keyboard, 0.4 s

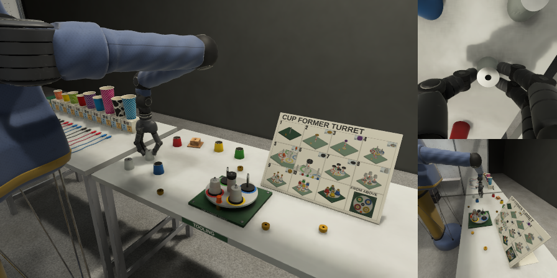R -312 665 1362, 0 100 0, -95 0 32, 30, tips 0 -27 177, 15 25 179, -15 24 178. Base. Camera 710, -1 40 91, 100 2 0

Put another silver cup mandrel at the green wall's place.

> d25 r22 s20 x16 thumb 0 2 -1 index 0 -2 0 middle 0 -2 -1
